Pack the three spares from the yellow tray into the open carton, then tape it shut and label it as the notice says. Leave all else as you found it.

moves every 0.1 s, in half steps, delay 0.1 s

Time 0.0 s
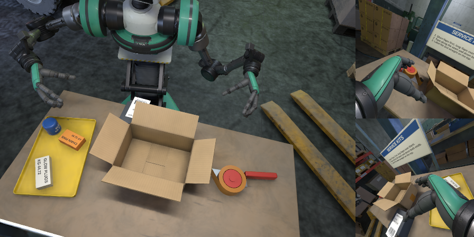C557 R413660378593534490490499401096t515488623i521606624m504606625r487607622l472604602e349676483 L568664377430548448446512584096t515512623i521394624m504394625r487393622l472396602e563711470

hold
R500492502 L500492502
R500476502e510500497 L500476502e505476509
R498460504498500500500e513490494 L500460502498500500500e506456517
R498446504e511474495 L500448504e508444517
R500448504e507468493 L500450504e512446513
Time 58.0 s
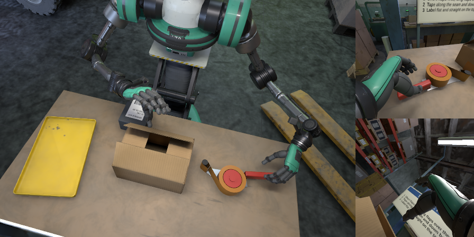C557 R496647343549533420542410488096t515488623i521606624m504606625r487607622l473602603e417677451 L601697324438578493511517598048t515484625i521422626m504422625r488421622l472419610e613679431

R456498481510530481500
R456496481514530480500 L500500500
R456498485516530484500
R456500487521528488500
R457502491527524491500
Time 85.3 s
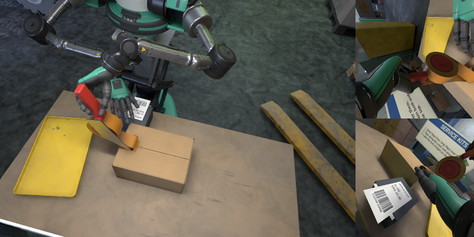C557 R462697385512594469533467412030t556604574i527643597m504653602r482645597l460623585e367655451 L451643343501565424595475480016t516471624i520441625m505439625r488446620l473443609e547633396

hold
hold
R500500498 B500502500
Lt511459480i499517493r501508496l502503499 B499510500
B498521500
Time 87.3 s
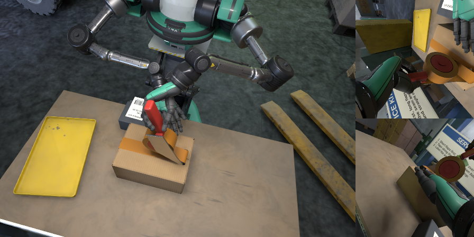C557 R509697374512594469533467412030t556604574i527643597m504653602r482645597l460623585e414655440 L498643332501564424595475480016t515471624i520441625m504439625r488446620l473443609e594633386

L502506500
hold
hold
R492506487502504500500 L513500494500498498500
R487514475504508502500 L529500491498496498500
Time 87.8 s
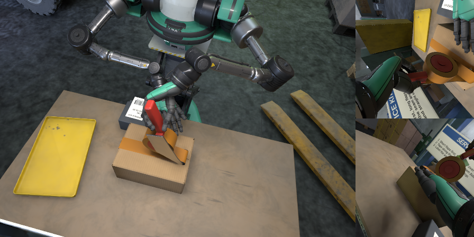C557 R509697374512594469533467412030t556604574i527643597m504653602r482645597l460623585e414655440 L498643332500564423595475480016t515471624i520441625m504439625r488446620l473443609e595633386

R492524481 L541498489500498502500t510460481i500517493m500510496r501509495
R497530492 L547490491500500502500
R500522498 L551484488501502508500t508461482i499518493
L555480488504502518500
Rr500499501 L565482485509500527500t504463483i498521492
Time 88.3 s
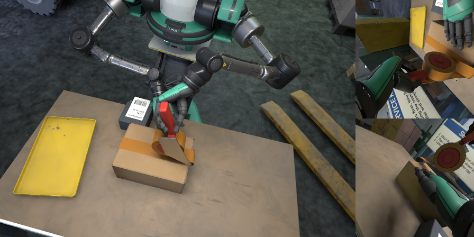C557 R507702370510595470530468410030t556604574i527644597m504654601r482645597l460623585e416657440 L509641329502564423595474481015t520468624i522438626m504438626r487448620l474445609e602632389

Rr500500501 L574484480510500535500
Rm500498502r500499501 L580484477510500537500t503465483i500523491m500511495
L580482479510498537500
Rm500498503r500500501 L578482479510498537500t501466484
L578486479510500535500
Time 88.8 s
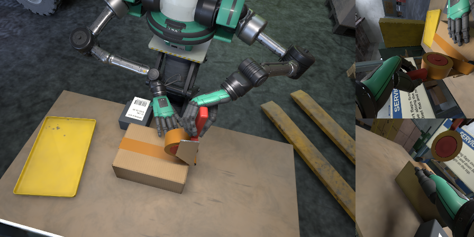C557 R507702370510595470530468410030t556604574i527644597m505654601r483645597l460623585e416657440 L528637325482567428598504480015t522467624i521436626m503439626r488449619l475446608e620632404

L574496480510498535500t498466484i498524490
Rr500500499 L568510482510498537500
Rm499497503r499500500 L560526483512496537500
Rr500500499 L555536484514496535500t497466484m501511495l500500499
Rm499498502r500499500 L539530490511496525500
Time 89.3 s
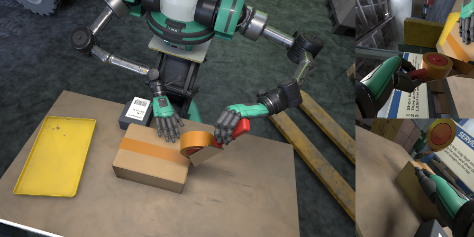C557 R507702370510595469530468410030t556604574i527644597m504654601r482645598l460623585e416657440 L547638320461563433591538483015t521467624i519437626m503439626r487449619l475446608e630627417

Rm500497503r500500499 L523518493506498517500
Rr500501498 L516510496504500514500t497465484l500499500
R498504502e504500498 L516510496504500514500e500512504
Rr500501497e500496496 L516510496506498513500t496465484e500526504
Rr500501497 L518514496506498513500e498538504
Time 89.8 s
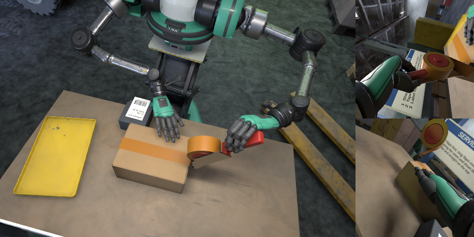C557 R507702370510595469530468410030t556604574i527643597m505653602r483644599l460623585e416657440 L554644318452560435584553487015t519468624i519438626m503439626r487448619l474445608e631627420

Rr500501497 L533518492506498519500t498464483i501521492e497554508
Rr500502496 L549528488509496529500e491576511
Rm499498503r499502495 L559540485512494535500e481596512
Rm499497504r499503494 L560540483512496537500t500461482i499517493e469600510
Rm499497504 L557542486512496535500i498515494r501506496e460594505
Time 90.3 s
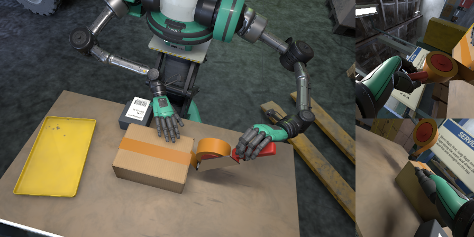C557 R507702370510595469530468410030t556604574i527643597m505654601r482646597l460623585e415657440 L564652316442553438571570494016t515471625i522441625m503439625r487448619l473444608e629644423

Rr500500501 L553540486512496533500e456582499
Rm500498503r500498504 L543532489509496529500e459564497
Rm500498502 L533524490507498523500e465546494
L519512494504498514500t503460482r502506497l500501500e477526495
Rm500497504 L506504499503500506500
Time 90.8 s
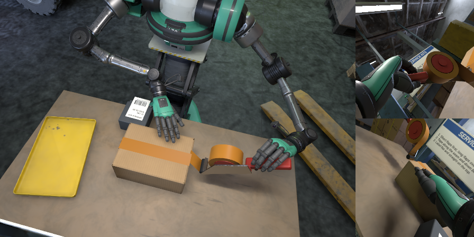C557 R507702370510595469530468410030t556604574i527644597m504654601r482645597l460623585e415657440 L577662313431541441549587502016t513472625i520441625m503439625r487448619l473444608e619663422

Rm500498502
L498496500
Rm499498501
hold
Rm499496503 L500498502500500504500
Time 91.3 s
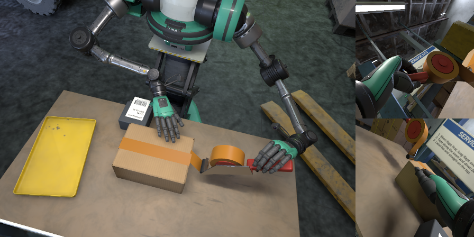C557 R507702370510595469530468410030t556604574i527644597m504654601r482645597l460623585e416656440 L577663313430540441548588503016t514472625i520442625m503439625r488447619l472444608e618664422

Rm500496504
Rm500497503r501500501
Rm500498502
hold
Rr500499500 L491496505500498504500
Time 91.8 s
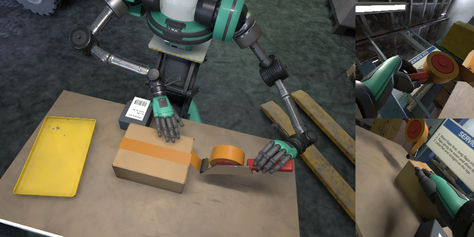C557 R507702370510595470530468410030t556604574i527644597m504654600r483646597l460623585e416656440 L577663313430539441547588503016t514472625i520442625m503439625r488447619l472444608e617665422

Rm500499503r500497503 L477498513501498508500t504460481i500514494r500505497e488526515
Rr500496504 L470500518501498510500e478538519
Rm500495505r500501498 L470500518501498508500e476538519
Rm500495505r499501497 L475496513503498508500e479530514
Rm500496504r499501497 L479494508e483524510
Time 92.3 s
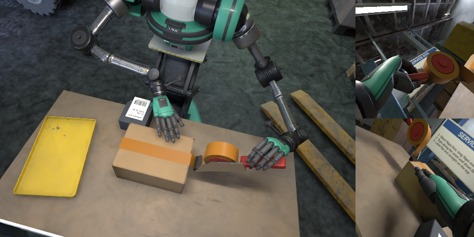C557 R507702370510595469530468410030t556604574i527643597m504653602r483644599l460623585e416656440 L571663316429536440543590504016t514472625i521442625m503439625r487447619l472444608e614671426

Rr499501497 L483490506505498507500e485518508
Rr500501496 L487488506507496511500e487516510
L493490505507498509500t506459482i499512496r501504498e491510507
L496496502
Rr500500501 Lt509458481i499509496l500503499
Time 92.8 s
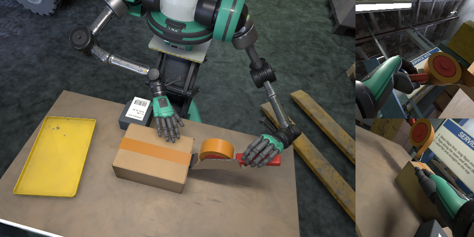C557 R508702370510595469530468410030t556604574i527643597m504653602r482644597l460623585e416656440 L568661317428535440538592509017t511473625i521444624m503440625r487447619l472442609e611675428

Rr500501501
Rm501496504r500500502
hold
hold
Ri500500499 L496504500502498504500
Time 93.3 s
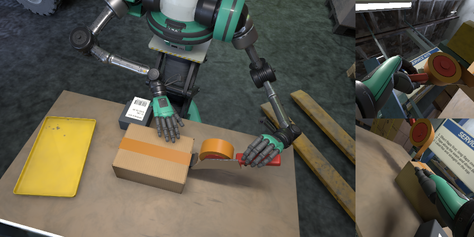C557 R507702370510595469530468410030t556604574i527643597m504654601r482645597l460623585e416656440 L568661317428536440538592509017t511473625i520443624m503439625r487447619l472442608e611675428

L494516501504496504500t510457481i500510497r501504498e481520506
L494530501504496502500e475526507
Ri500500501 L492538501502498502500
Ri500500501m501496505 L494540503500500500500
Rr500501499 L498536502498502498500
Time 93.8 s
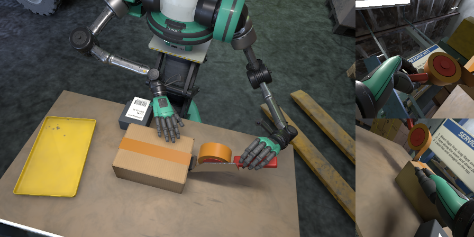C557 R507702370510595469530468410030t556604574i527644596m504654601r482645597l460623585e415657440 L567667317431538439540591511017t512473625i521443624m503439625r487446619l472442608e607679429

R499490506r500499500 L512518499496502498500
R495468513m500495505r500499500 L529492493494502497500t510457480l499503500
R488444515r500499500 L543466489494502497500
R478422515504502502500m500501498e476456499 L549450488498502500500i499513494
R458422507508502503500m500504496e468444504 L553440488t508459481i499514494l499503499
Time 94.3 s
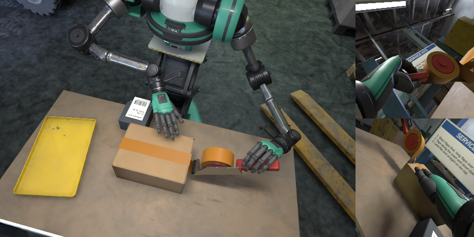C557 R506696372510595470530469410028t556604574i527644597m505649606r482644597l460623585e413654440 L572669315431538438544589506016t515471625i521441625m503439625r487446619l472443609e607677427

R439430495511502505500e465440510 L553438488
R424442485511504507500 L545446489500500504500
R417448479511504505500 L535456492
R415450479510504501500 L522472496t505460481i499516494m501512495l501501500
R415450481 L510486499
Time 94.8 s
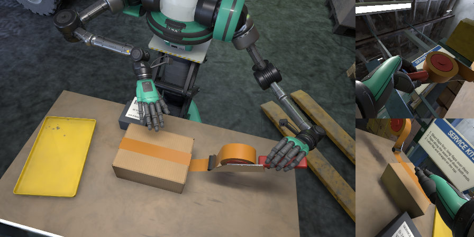C557 R489679370505597478529478407030t556604574i527644597m505653602r482644597l460623585e404640444 L585655312431537438543590506016t516471625i521440625m503439625r487446619l471444608e613669421

R415450481504502500500
R416450483504502500500
R418452487
R420452491502500500500e476470541 Ll502503499
R431460496502498500500e482474534
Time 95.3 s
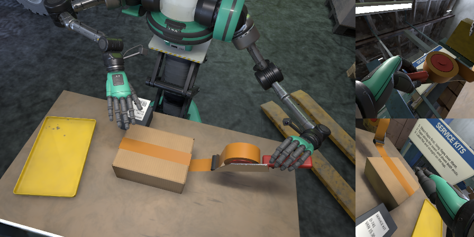C557 R467665364505598482527482405030t556604574i527644597m505653602r482644597l460623585e395632455 L586654312431538438543590506016t516471625i521440625m503439625r487446619l472444608e613669420

R447468498
R468482500
R488492499
hold
hold
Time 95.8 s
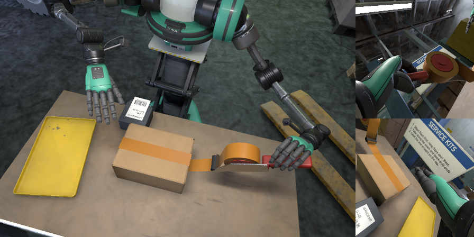C557 R455659363506598483528482406030t556604574i527644597m505653602r482644597l460623585e392628461 L586654312431538438543590506016t516471625i521440625m503439625r487446619l472444608e613669421

hold
hold
hold
R500500504 L498498502e504496504
Lt504460481m501513494l503502499
hold
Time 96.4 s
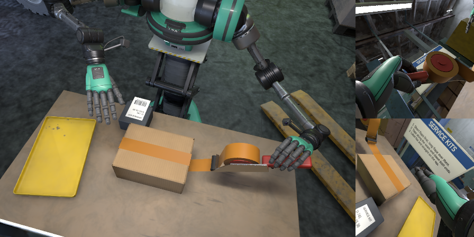C557 R455659363505598483528482406030t556604574i527644597m505653602r482644597l460623585e392628461 L586654312431538438543590506016t516471625i521440625m503439625r487446619l472444608e614668421

hold
R502502502
R523514503498500500500 Li499515494r501504498l502501500
R545530507496498500500
R568546510494498499500
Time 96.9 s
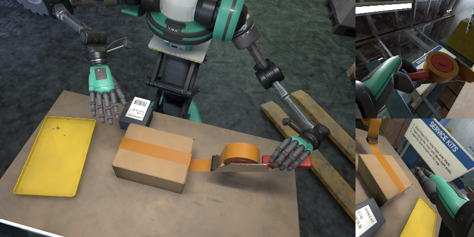C557 R458661364505598483528482406030t556604574i527644597m505653602r482644597l460623585e393628460 L586654312431538438543590506016t515471625i521440625m503439625r488446619l473443608e614668421

R582556513494498499500 L500498502
R590562516494498499500 L491508505498500502500
R592564516492498497500 L479518508496502502500
R592564516492498497500e535546458 L471522509496504504500
R590564514492498499500e539546457 L471520509496504504500
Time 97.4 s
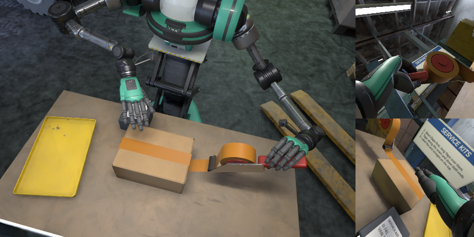C557 R481677368508597477529475408030t556604574i527644597m505653602r482644597l460623585e398638452 L583657313430536438543590504016t515471625i521441625m503439625r488446619l473443609e613670422

R588562514492498499500 L471522509
R584560515494498499500 L473522509496504502500
R568554510496498498500 L473522511496504502500
R547546507496498498500 L471520509496504502500
R528544503 L471520509
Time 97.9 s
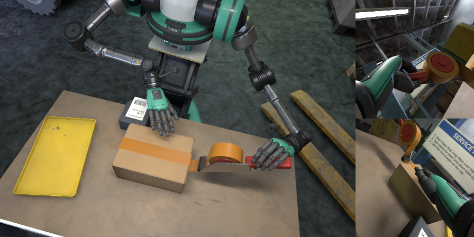C557 R503693371509595472530470409030t556604574i527644597m505653602r482644597l460623585e410652442 L575663315428533439543591499016t515471625i521441625m503439625r488446619l473443609e608675423

R518542500 L473514509498502504500
R512542501e514518498 L475508509
R508538501e510514501 L477500509503500506500
R506520499e506508501 L483498506507498509500
R502512502m500498502r500499502e502504500 L489500505507496511500
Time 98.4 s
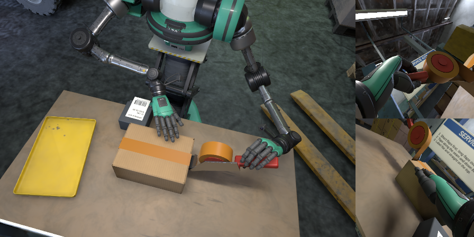C557 R507703371510595470530468410032t556604574i526645595m504655599r482645596l460623585e415658441 L568666317427532440540591499016t514471625i521441625m503439625r488446619l473442609e605678425

Rr501499502 L492512503505498507500i499512496r500503498l502503499
Ri501498502m501497504 L496522498
L496516498
Ri502497503m502496505r501498503 L496506500
Lt509458481i500510496r501502499l501503499
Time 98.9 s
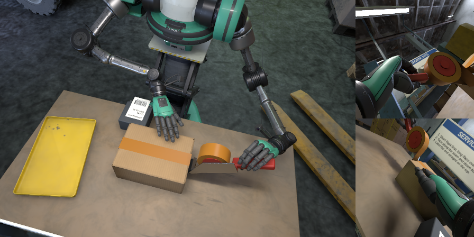C557 R507703371510594469530467410032t556604574i526645595m503656599r482646596l460623585e415659442 L567670317427532439538592502017t512473625i521443625m503439625r487446619l473441609e603680426

Ri502497504
Rm502495506r501497503
Rm502494506
Ri501497504m502494506 L498498500503500506500
R498508502m502494506 L498498500507498509500t510458480l500503499e503500508
Ri501498502 L500500500514496513500
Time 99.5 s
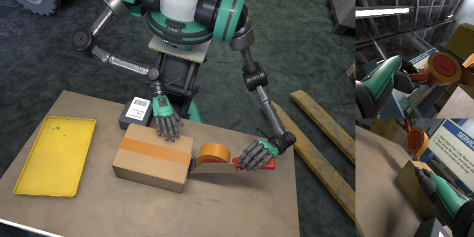C557 R507703371510594468530467411031t556604574i527644596m504655600r482645597l460623585e415659442 L567670317427532439538592502017t512473625i522443624m503439625r488445619l473441608e603680426

Ri501497503m502494507 L500502500516494514500
L498502500516494516500t511457480i499508497
Ri501497503r500498503 L496506500514496515500
Ri501496503m502494507 L494508501509498511500t513456480i499506498m501511495
Rm502493508 L494500501t514456480l499504499
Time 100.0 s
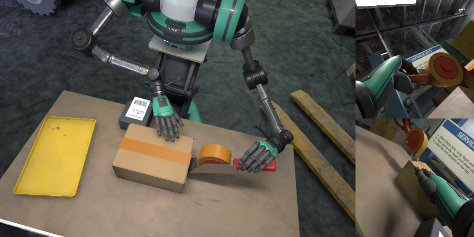C557 R507703370510594468530467411030t556604574i527644596m504654601r482645597l460623585e415659442 L568671317428533439532594514017t511474625i521445624m503440625r488446619l473440608e604681430

Rr501497503 L492488501
Ri501498502r501496504 L492480501t515455480
Rr501497503 L494480503
Ri500499502r500498502 L494486503
hold
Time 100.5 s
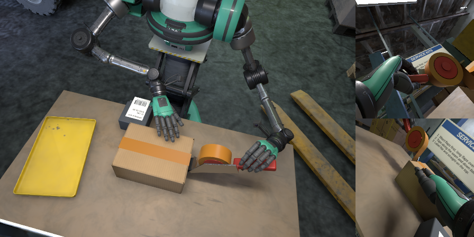C557 R507703370510594468530466411030t556604574i527643597m504654602r482644598l460623585e415659442 L568669317429534439532594515017t511474625i521445624m504440625r488446619l473440608e605680430

Ri500498503r501498502 Lt515455479l498503500
Ri500497504r501498502 Lt516455479
hold
Ll499505499
Rm503493507 Lt516455479
L498496500498502504500
Ri500498503m503493507 L502494500496504498500t517454479l499505499
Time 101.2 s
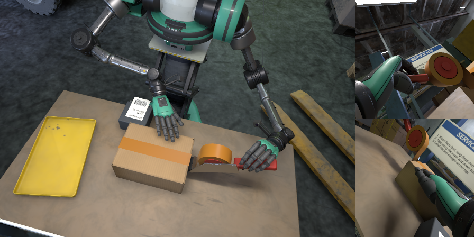C557 R507703371510594468530466411030t556604574i527643597m504654602r483645598l460623585e415659442 L568669317429534439532594515017t512474625i521445624m504440625r488446619l472441609e605680430

L510490497493504493500t516455479
R498506504i499497503 L519484492493504489500i499508497
R497488508i499494506m503492508 L537468488495502494500t512457479i499512496m501513494l500504499
R494466515i499495504r500499501 L551456486t508461481i499517494m501514493
R484438516506500503500i500499501m501494506r499501499 L555448488t504464483i499521492r500503499l501501500e526468481
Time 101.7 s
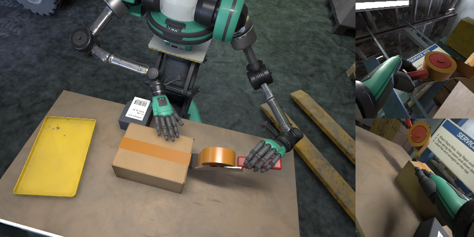C557 R507702371510594469530467410028t556604574i527641599m506652604r483643599l460623585e415658442 L573666315431538438542591509015t522468624i521437626m504438626r488446619l471445608e608676426

R469418512506502503500i500504496m499502499 L553450488t500467484i499524490l501500500
R450422502509502505500i500504495m498506494 L545458489t499466484l501500500
R430434490511502507500i500503497m498506494e461440510 L533468492
R419442481513504505500e460440519 L518482496t498465483i498523491l501501500
R417446479510504503500m499502498e463448526
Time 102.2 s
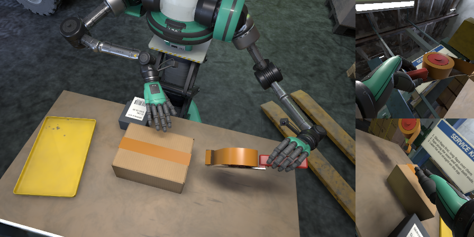C557 R496684372506597475530474408029t556604574i527643597m505652604r482644598l460623585e407646443 L586655312431537438541591509015t523468624i522437626m504439625r487446619l473446607e613669421

R417448479508504501500e463456532
R417448481506504499500 Lt498465483i499521492m502514493l501501500
R416448483504502498500
R416448485504500498500
R418450489 Lt497464483m500513493r501503499l502501499
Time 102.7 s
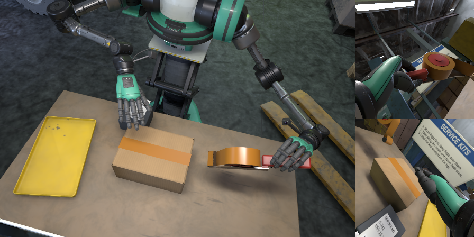C557 R474670366505598482527481406030t556604574i527644597m504654602r482644598l460623585e397635452 L587654312431537438541591509015t521468624i519438626m505439625r487446619l473446608e614669421

R423452493
R437462495500500502500
R455474497
R478486499 Lt498462482i501518493l502501500
hold
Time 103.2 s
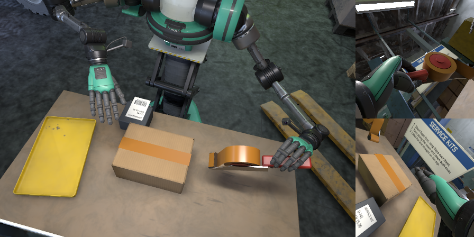C557 R455659364505598483528482406030t556604574i527644597m504654602r482644598l460623585e392630460 L587654312431537438541591509016t518470625i519439626m505439625r488446620l473445608e614669421

hold
L500496502500500500500
Li499515494r500504498 B499504499
L500496502500500502500 B498511498
B496519497
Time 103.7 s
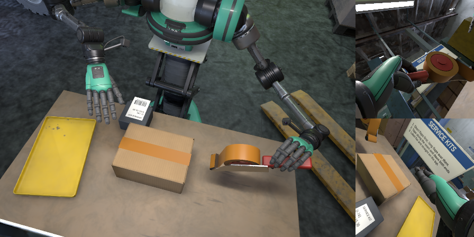C557 R455659364505598483527482405030t556604574i527644597m504654602r482644598l460623585e393630461 L587654312431538438542590509016t516471625i521440625m506439625r487446620l473444608e614669421

B495526496
B494532495
B493538494
R500498500 B491543493
B491547492
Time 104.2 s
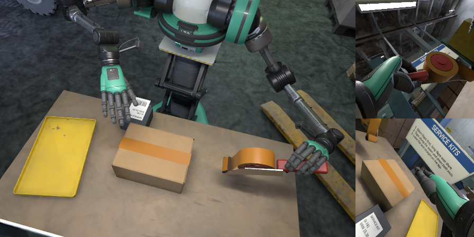C557 R468659363505598483526482405030t556604574i527644597m504654602r482644598l460623585e408630461 L599654308430537439541591508016t516471625i520440625m506439625r487446619l473444608e628669417

B491549492
B490551491
Lt499461481m499512494 B490551491
B490550492
B491547493
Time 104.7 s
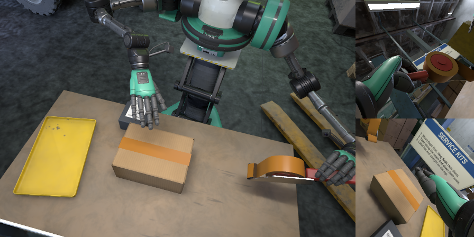C557 R491659360504598483523483404030t556604574i527644597m504654602r482644598l460623585e434630460 L621654302428537442542591507016t516471625i520440625m505439625r487446619l473444608e653669410

B491544492
B492540493
B493535494
B495529496
B496522496
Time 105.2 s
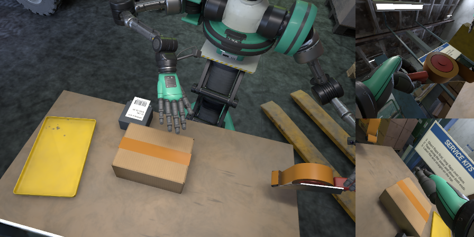C557 R512658358503598483520483404030t556604574i527644597m504654602r482644598l460623585e457630459 L640654296426537444542591506016t515471625i520441625m504439625r487446619l473444609e675669403

B497514498
B499506499
Ll501502499
hold
hold
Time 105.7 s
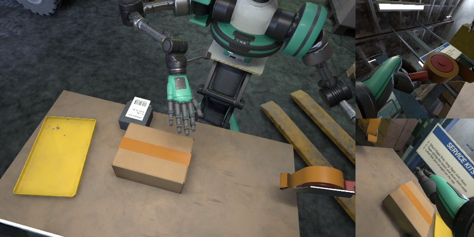C557 R517658357503598483520483404030t556604574i527644597m504654602r482644598l460623585e463629459 L645654294426537444542591505016t514471625i520441625m504439625r487446619l473443609e681669401

hold
hold
hold
hold
hold
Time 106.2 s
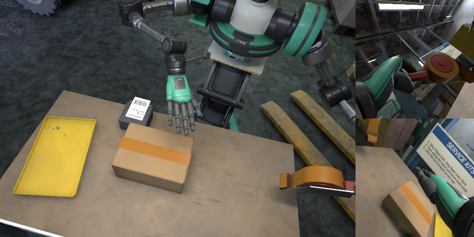C557 R517658357503598483520482404030t556604574i527644597m504654602r482644598l460623585e463630459 L645654294426537444542591505016t514471625i520441625m504439625r487446619l473443608e681669401

L488498501503500494500
L476500501508500485500
L464502500512500479500
L456504499515498474500
L452504499517498470500
